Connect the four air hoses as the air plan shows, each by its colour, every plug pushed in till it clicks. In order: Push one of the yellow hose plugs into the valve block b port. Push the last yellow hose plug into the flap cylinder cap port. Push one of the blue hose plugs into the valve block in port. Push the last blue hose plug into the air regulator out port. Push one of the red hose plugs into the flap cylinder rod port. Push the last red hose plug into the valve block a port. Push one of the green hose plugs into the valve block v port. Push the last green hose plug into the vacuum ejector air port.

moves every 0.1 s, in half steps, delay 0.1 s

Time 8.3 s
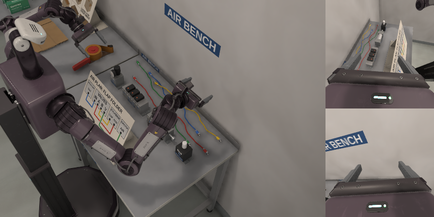C551 R545756490563533570569516430110e470796423 L423777574563563455435511425110e309762602

B544461490
B540464491
B535468492
B530473494
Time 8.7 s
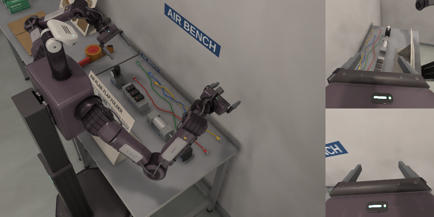C551 R573757483565533568567517428110e495796418 L453777571562563453433511427110e339762602

B525478495
B518484496
B510490498
hold
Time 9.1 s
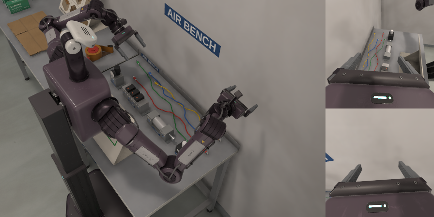C551 R588757479566533567566517427110e509796415 L470777568561563452431511428110e356762602

hold
hold
hold
hold
